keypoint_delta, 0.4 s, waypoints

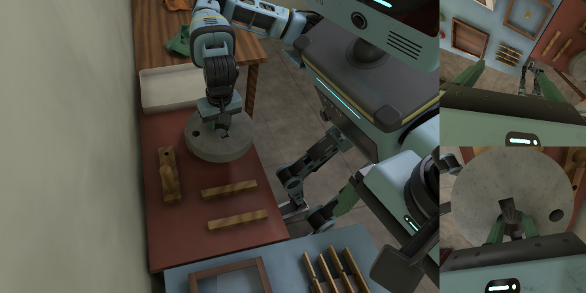R -5 605 532, 0 100 0, -93 0 -36, 35. L 180 326 98, 0 100 0, -42 0 91, 110. Base. Camera 751, -1 79 61, 100 1 0

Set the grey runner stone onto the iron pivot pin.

R482490580523501497478500501 L502500501499500499499499499 B500500500
